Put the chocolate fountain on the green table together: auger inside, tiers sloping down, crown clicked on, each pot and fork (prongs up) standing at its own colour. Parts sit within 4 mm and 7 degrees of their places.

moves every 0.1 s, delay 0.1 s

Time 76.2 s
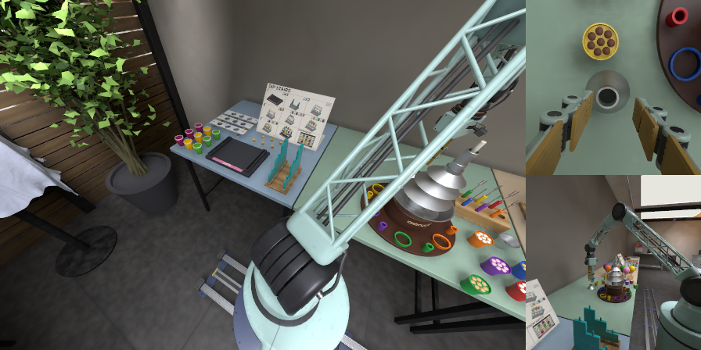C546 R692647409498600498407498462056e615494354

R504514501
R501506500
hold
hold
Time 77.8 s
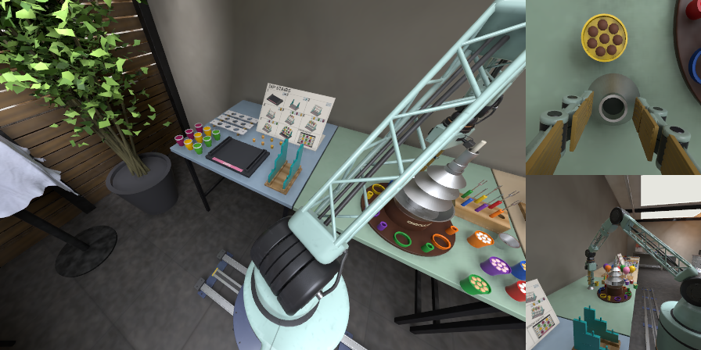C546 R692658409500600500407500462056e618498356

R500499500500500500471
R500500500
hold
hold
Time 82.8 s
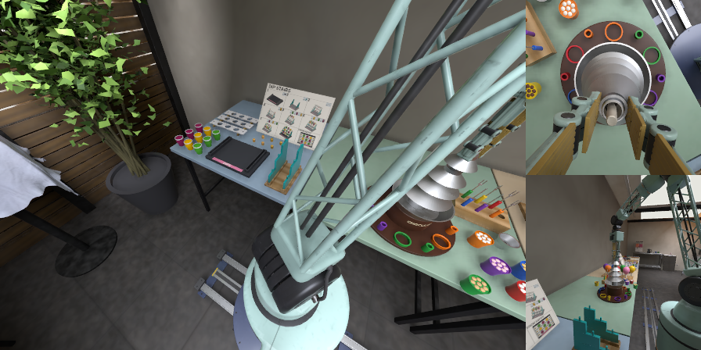C546 R651584351500600499406500467035e558445304

R499505500
hold
R500500500
hold
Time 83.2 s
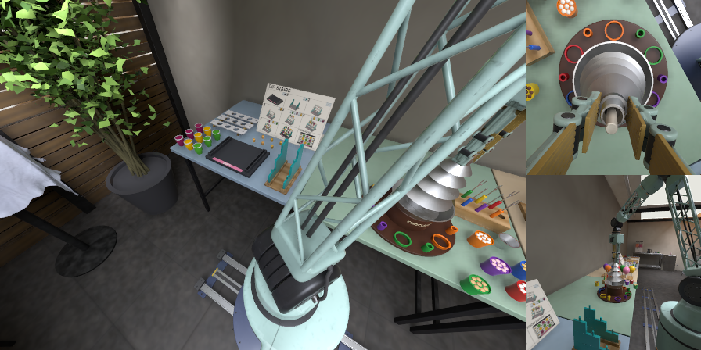C546 R651586351500600499406500467035e559445304

R500500500500500500519
hold
R500500500
hold
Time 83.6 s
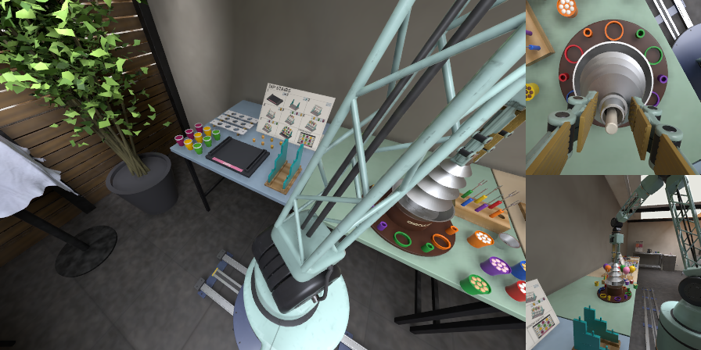C546 R651586351500600499406500467055e559445304

hold
hold
R500493500
R501486498
R504482490
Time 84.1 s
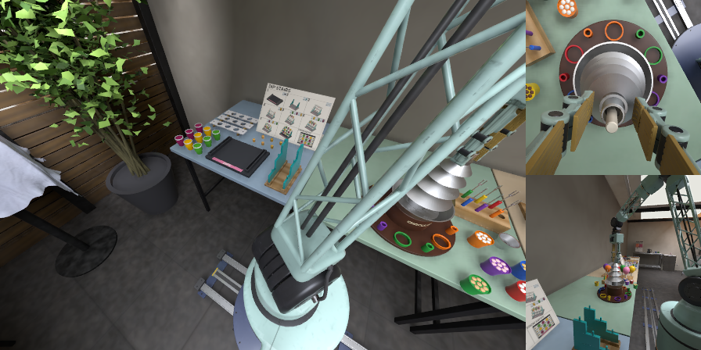C546 R651584351500600499406500467055e558445304

R508486480
R517494469
R526504462
R535516464
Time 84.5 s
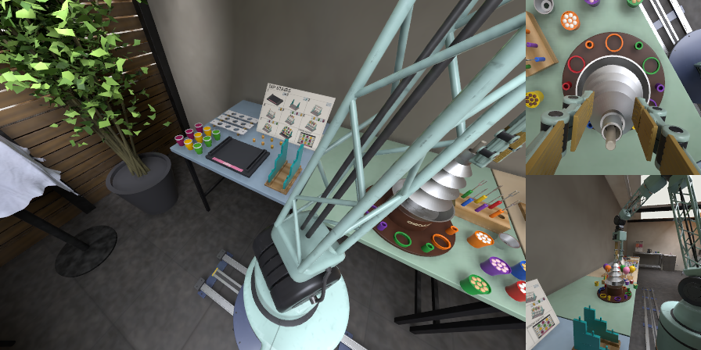C546 R656580342500600500406500467055e557444301

R538524470499500500507
R540531478
R540534482499500499513
R540536486
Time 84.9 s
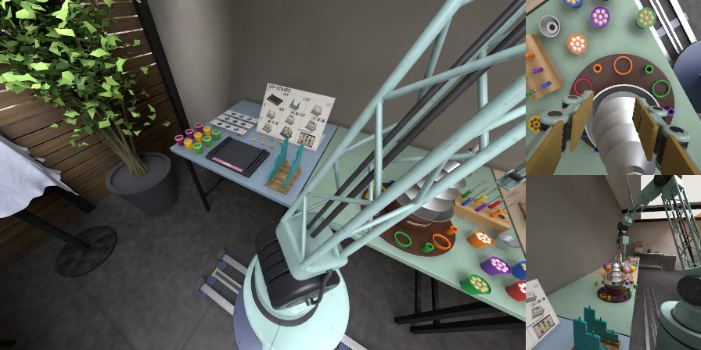C546 R672590330499600501406499467061e571449300

R540538488499500498506
R539539490
R539539491
R539539492
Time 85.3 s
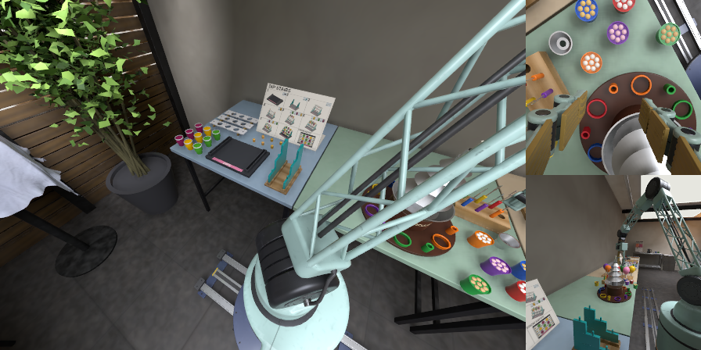C546 R688605325498600500406498467073e590457301

R539540492
R538540492
R538540494500500498503
R538541495
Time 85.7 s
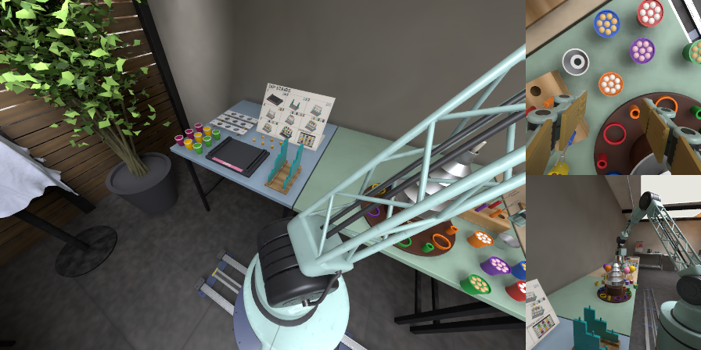C546 R706623321498600500406498467073e613472302

R537542495
R535541496
R532540498500500497500
R525536499
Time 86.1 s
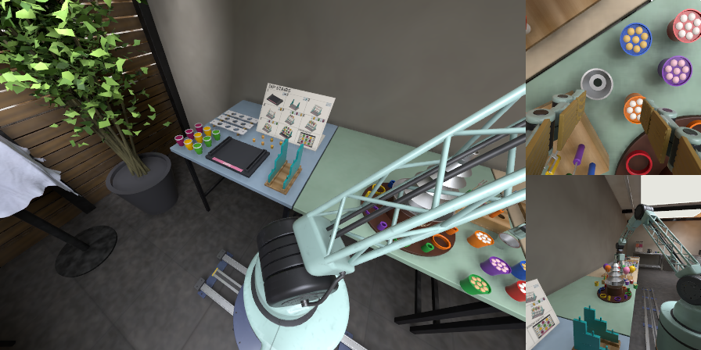C546 R720640319498600500406498467076e629486302

R517530500
R509521501
R504513501
R501506501
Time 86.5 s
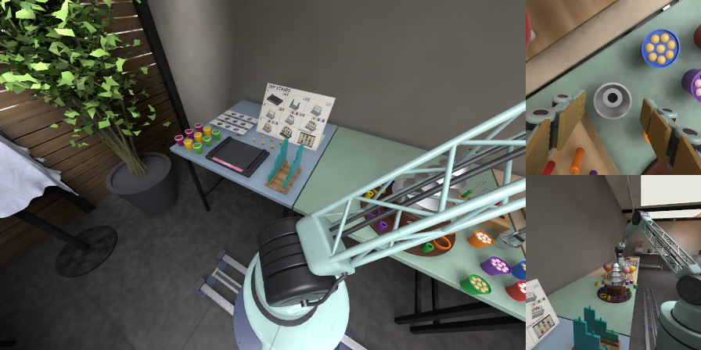C546 R725650319499600500406499467076e635492303

hold
hold
hold
R499505500
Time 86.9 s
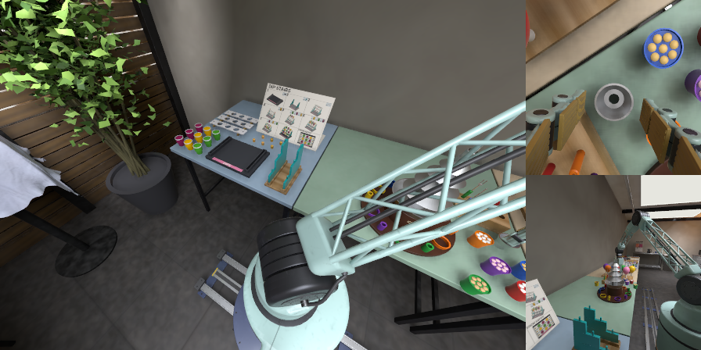C546 R725650319500600500406500467076e635492303

R499511500
R499517500
R499518501
R500514501
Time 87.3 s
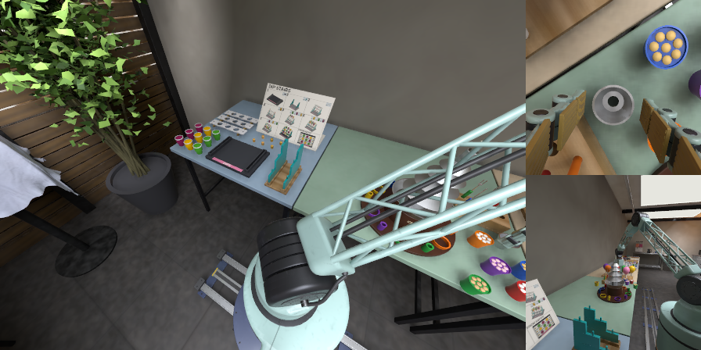C546 R725655319500600500406500467076e636493303

R501508500
hold
R500501500
R500501500500500500471
hold
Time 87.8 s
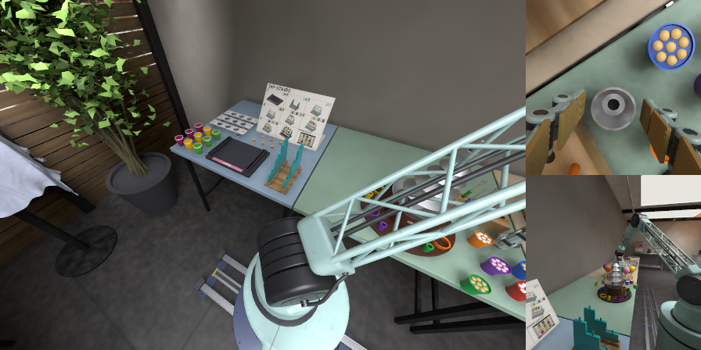C546 R725658319500600500406500467076e638496304

R500500500
hold
hold
hold
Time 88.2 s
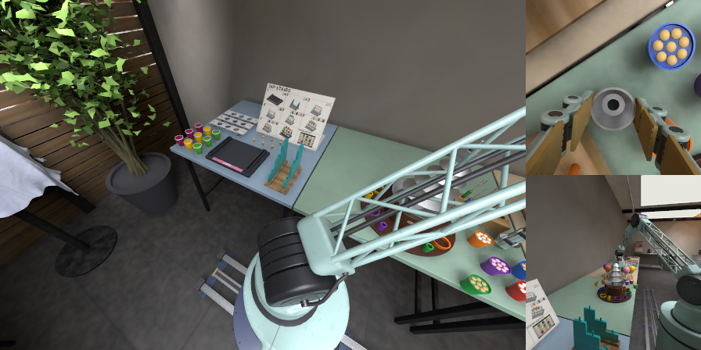C546 R725658319500600500406500467054e638496304

hold
R500500500500500500490
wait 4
R499492500
R498482500
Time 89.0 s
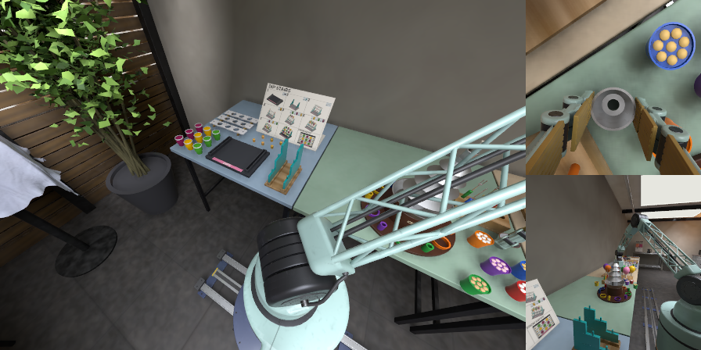C546 R725658319500600500406500467054e637495304

R495467501500499500500
R491456502500498500500
R483450503500497501500
R478450504
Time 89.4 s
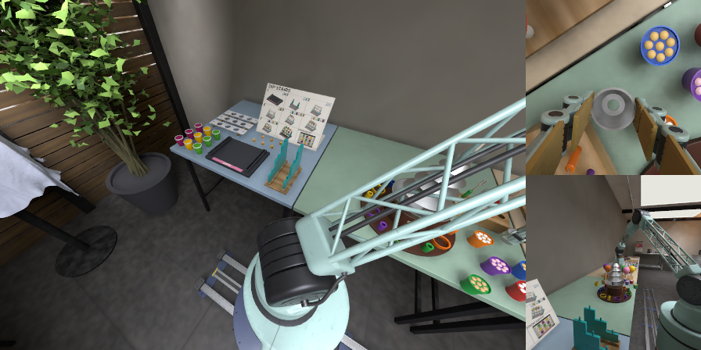C546 R723646320501600500406501466054e631488303

R474452507499498501500
R473451509499498501500
R472453511499497502500
R471454512
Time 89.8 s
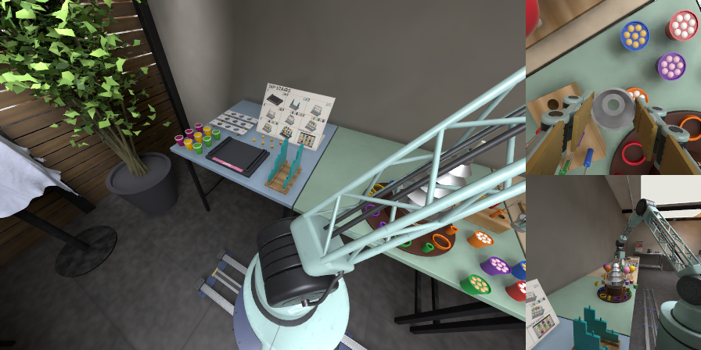C546 R713626322502600500407502463054e616474303

R471455513500498502500
R470455514500498502500
R470455514500497502500
R470456515
